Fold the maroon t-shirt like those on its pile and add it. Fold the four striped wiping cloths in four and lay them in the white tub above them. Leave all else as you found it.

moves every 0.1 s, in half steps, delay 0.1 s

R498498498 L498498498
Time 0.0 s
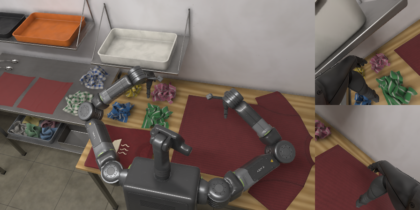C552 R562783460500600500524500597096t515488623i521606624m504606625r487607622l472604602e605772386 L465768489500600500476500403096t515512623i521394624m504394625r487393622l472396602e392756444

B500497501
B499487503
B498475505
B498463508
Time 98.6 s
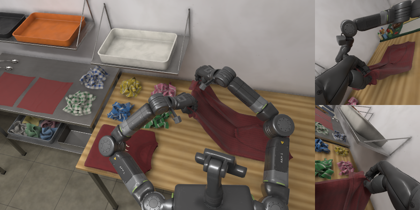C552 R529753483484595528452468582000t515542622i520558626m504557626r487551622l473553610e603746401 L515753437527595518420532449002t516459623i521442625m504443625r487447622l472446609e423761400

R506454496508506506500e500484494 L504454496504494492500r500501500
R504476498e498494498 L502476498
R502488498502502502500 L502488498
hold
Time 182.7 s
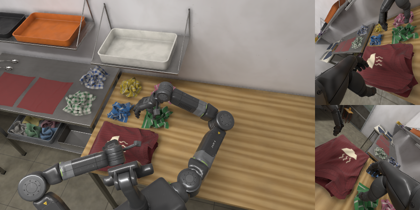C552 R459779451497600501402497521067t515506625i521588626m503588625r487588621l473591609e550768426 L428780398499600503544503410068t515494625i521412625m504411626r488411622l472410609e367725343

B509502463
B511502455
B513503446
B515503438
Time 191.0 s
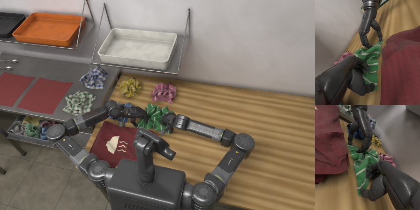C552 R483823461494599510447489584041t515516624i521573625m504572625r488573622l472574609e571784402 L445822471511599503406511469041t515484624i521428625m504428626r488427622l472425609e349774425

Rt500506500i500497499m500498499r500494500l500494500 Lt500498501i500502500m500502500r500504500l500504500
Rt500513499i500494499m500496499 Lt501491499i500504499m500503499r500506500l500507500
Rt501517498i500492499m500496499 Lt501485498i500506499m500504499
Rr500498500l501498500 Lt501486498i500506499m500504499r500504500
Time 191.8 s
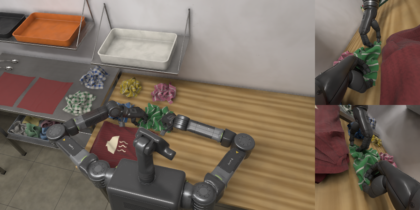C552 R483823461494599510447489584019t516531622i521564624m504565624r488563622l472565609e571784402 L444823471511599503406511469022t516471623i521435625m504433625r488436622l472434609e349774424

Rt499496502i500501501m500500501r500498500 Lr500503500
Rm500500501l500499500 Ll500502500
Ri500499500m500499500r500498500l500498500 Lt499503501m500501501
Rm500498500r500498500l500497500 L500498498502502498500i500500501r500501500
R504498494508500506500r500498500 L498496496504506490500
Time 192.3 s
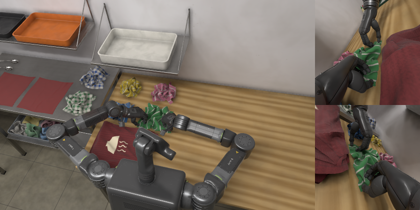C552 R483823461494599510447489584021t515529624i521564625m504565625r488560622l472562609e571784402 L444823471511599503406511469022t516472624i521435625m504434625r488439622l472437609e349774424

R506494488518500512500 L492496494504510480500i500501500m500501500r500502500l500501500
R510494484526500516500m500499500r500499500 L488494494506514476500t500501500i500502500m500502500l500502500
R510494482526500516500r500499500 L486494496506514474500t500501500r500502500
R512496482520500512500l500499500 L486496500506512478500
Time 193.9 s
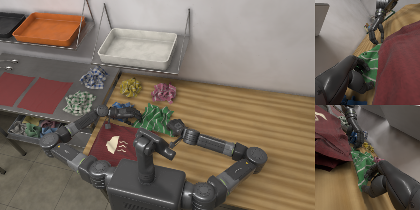C552 R488821453481594530450465579020t515528624i521563625m504562625r488557622l472559609e582792388 L436821472534594506408534483034t515477624i521428625m504428625r488427622l473425609e342778414

R496498500492490494500t500497500i500505500m500505500r500507500l500507501 L504500498498500510500t500505500
R492498502488486492500i500506500m500507500r500511500l500509500 L506500498498500514500
R492500504486486490500t500493500i500509500m500510500r500510500l501511500 L508502500498498516500
R494500504486484490500t500497500i500504500m500505500r500508500l500508499 L508502500498498518500t500504501
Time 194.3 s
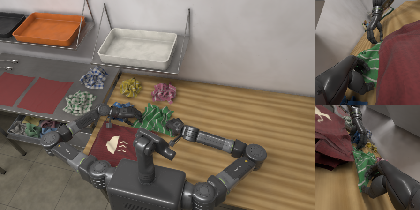C552 R487822454484596522442473577029t515525624i521569625m504569625r488567622l472568609e581787391 L437822472526596504405527482036t515479624i521428625m504428625r488427622l473425609e344777417

R494502502486484488500t500494500i500505500m500505500r500507500l500508500 L506502500498498518500e516486522
R494502502484484488500t500494500r500506500 L506504500498498518500
R496504502484486488500 L504504498498498518500
R496504502484488488500t500494501 L506506498496500520500t499503501
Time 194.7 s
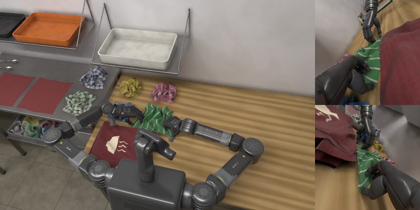C552 R486822454491599510432486572038t515520624i521574625m504574625r488574622l472576609e578782396 L437822473514599503403514480037t515480624i521428625m504428625r488427622l473425609e346775421

R498506500484492486500l500501500 L504508500496500522500
R498506500488496488500t500496501 L504506500496500518500
R500504500494498492500 Lt499502500
hold
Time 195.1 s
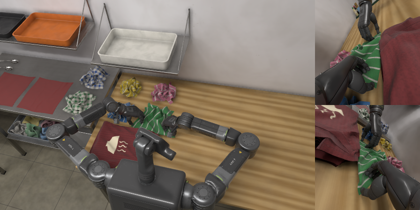C552 R486823454498600502429497570040t515519624i521574625m504574625r488575622l472577609e574778400 L438823473502600500402502480037t515480625i521428625m504428625r488427622l473425609e350773425

R502502498500500500500
hold
Rt500501500i500499500m500498500r500497500l500498500 Lt499499500i500502500m500502500r500502500l500502500
R500502500t500504499m500499500r500495500l500495500 L502502498t500494499i500503500r500507500l500506500
Rt501513498i500495500m500497500r500495500 L504502498t501488498i500505499m500503499
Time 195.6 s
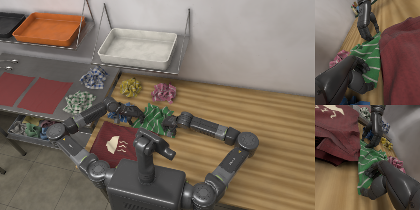C552 R486823454499600501429498570039t515519624i521573625m504573625r488573622l472576609e574778401 L437823473502600500402502480036t515479625i521429625m504429625r488428622l473426609e350773425

R498502502t501521495i500491499m500496499l500496500 L506502498t501481495i500509498m500505498l500505500
R498502502t502520495i500490498m500495499r500498500 L508502498t502480494i500510497m500506498r500503500
R496500502t501515496i500491498m500494499r500496500l500496500 L508500498t501485496i500508498m500505499l500503500
R498498502i500494499m500494499r500495500l500495500 L506498498i500505499m500504500r500503500l500503500
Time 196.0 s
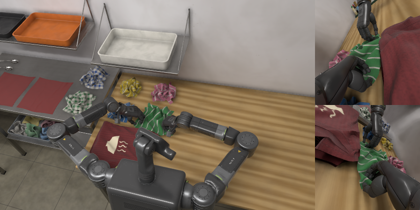C552 R485824455499600502429498570012t517539620i521564624m504568624r488569622l472571609e573779401 L438824473503600500402502480008t516459620i521439623m504434624r488434622l473432610e350774426

R498498502t500505499i500495499r500495500l500495500 L506496498i500504500m500504500r500503500l500503500
R496498502t500504500i500496500m500496500r500496500l500496500 L506496498t500497500i500504500m500504500r500504500l500504500
R496498502i500496500m500496500r500496500l500496500 L506498500t500496499m500504499r500504500l500504500
R496498502t500504499i500496499m500496500r500496500 L506498500t500495499i499504499m500504500r500504500l500504500
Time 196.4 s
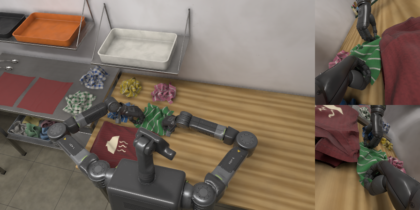C552 R484824455498600502429498570001t517545619i521559623m504563624r488563622l472565609e572779402 L439824473503600500402503480000t517454619i521443623m504439624r488438622l472437610e351774426

R498498502t500506498i500494498m500496499r500496500l500496500 L506498500i499505499r500503500l500503500
R498498502m500496500r500497500 L506498498t501495499m500503500r500503500l500503500
R498498502r500498500 L506498498t501495498i500506498m500503499r500503500l500503500
R496498502t500507498i499493499r500498500l501498500 L506498498t501494498i500507498r500503500
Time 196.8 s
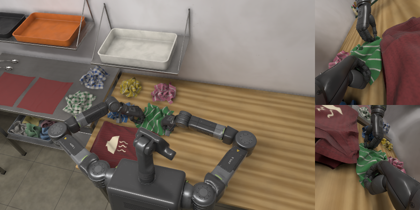C552 R483824456498600502429498570000t517545620i521559624m504559624r488559622l472561609e572779402 L440824473503600500402503480000t516453620i520443624m504443623r488442622l472441610e351774427

R496498502i499492498m500497499r500498500 L506498500t501493498m500502500l500502500
Rt500508497r500498500l500498500 L506498500m500502500
R500498500t500509496i500491497m501496498r500498500l500498500 Lt501493497i500508498r500502500l500502500
Rm501496499l500498500 Lt502492496i500509497m500503499
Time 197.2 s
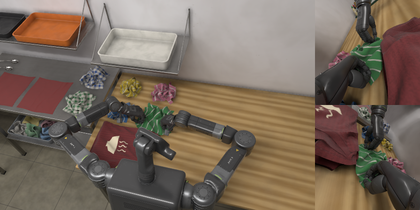C552 R483824457498600502429498570000t517545621i520559624m504558624r488556622l472559609e571779403 L441824474503600500402503480000t516452620i521444624m504444624r488445622l472443610e352774427

Lr500502500l500502500
hold
Rt500510496r500499500 Lm500502500
Rm500496498l500499500
Ri500490497 Li499509497
Lt501492497r500501500
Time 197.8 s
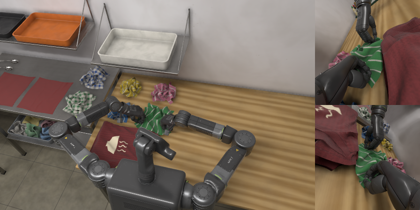C552 R483823457498600502429497570000t517544621i521558625m504558624r488555622l473556609e571779403 L441823474503600500402503480000t515452620i521445625m504447623r488448622l472445610e352774427

Lm500502499l500501500
R500500498t500511496 Lt501491497
Rr500499500 Li499510496r500501500
Rm500495499 Lt502490496
R500498498l500499500 L502498498l500501500
R500486498t500511495 L502486498m500502500
R500474498t500512495i499489496r500499500e498480502 L502474498
R498464498 L504464498
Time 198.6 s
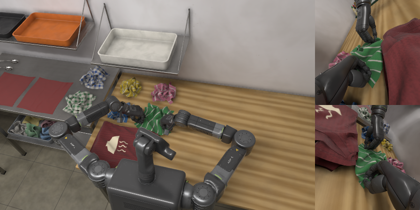C552 R482822457498600502429498570000t517544621i521559625m504557625r488553622l472555609e571777403 L441822474503600500402503480000t515451621i521444625m504448624r488449622l472447610e352773428

R498462498 L504462496r500501500
R498464498m500494497 L504462496i499511496
R500466500 L504466498
R500478498 L504476498m500502499
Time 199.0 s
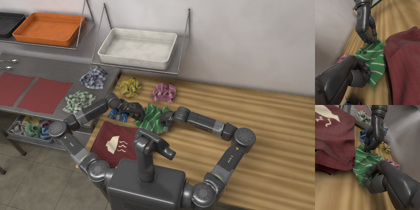C552 R482815457498600502429498570000t517545621i521559625m504557625r488553622l472555609e570773404 L442815473503600500402503480000t515451621i521444625m504448624r488449622l472447610e352771428

hold
Rm501495498 Lt502490496l500501500
hold
hold
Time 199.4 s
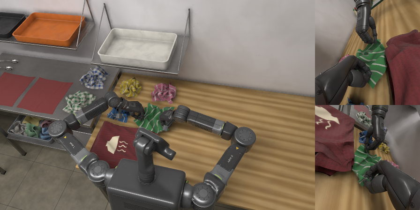C552 R482814457498600502429498570000t517545621i521559625m504557625r488553622l472555609e570773404 L442814474503600500402503480000t515451621i521444625m504449624r488450622l472448610e353771428

Lr500501500
Lt502489495i499512496
hold
R502492500 L500492498m501502499
R504478500 L502478500
R506460502 L504460502500498500500l500501500
R512442502500502500500 L506444502500496500500
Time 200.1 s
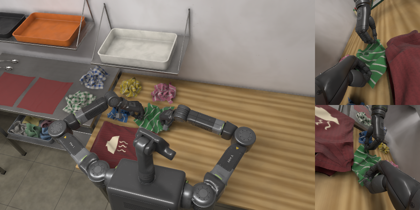C552 R482811457498600502429497570000t517545621i521559625m504557625r488553622l472555609e570771404 L442811474503600500402503480000t515451621i521445626m505449624r488450622l472448610e353770428

R518432504 L506432502
R522428502 L508428500500496500500e514470510
R526430500500502500500e508464490 L510428500500496500500
R530432498e510464486 L512430498500494502500
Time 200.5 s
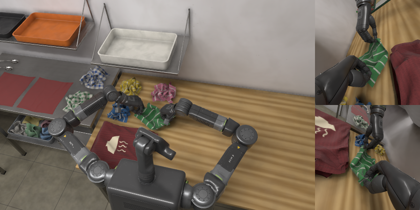C552 R485799458498600502429498571000t517545621i521559625m504557625r488553622l472555609e571765403 L443799475503600500403503477000t515451621i521445626m505449624r488450622l472449610e355765430

R532432496 L514430496
R534430494 L518430494502496500500
R538432493 L522432492500496500500
R546430491500502500500 L532430488500496500500
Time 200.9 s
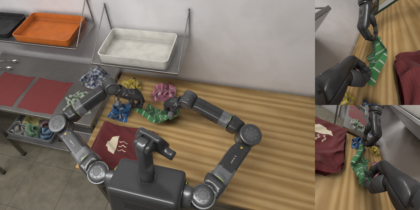C552 R492786458498600502430498571000t517545621i521559625m504557625r488553622l472555609e574759399 L446786474503600500403503475000t515451621i521445626m505448624r488450622l472449610e358760432

R554430487 L540428485500496500500
R560428485 L550428481
R564430483 L554430479500496500500e544456521
R568434483 L560434479500496500500e550454517
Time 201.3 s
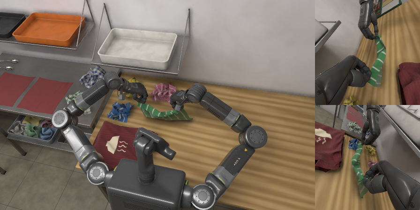C552 R502772456498600502431497572000t517545621i521559625m504557625r488553622l472555609e578755394 L454772472503600500404503472000t515451621i521445626m505448624r488450622l472449610e366752436

R570440481e522480466 L562438477502496500500e552454517
R572446481500502500500 L562448477500496500500e556460517
R572448481 L562450475500496500500e552458511
R572460479 L562460473500496500500
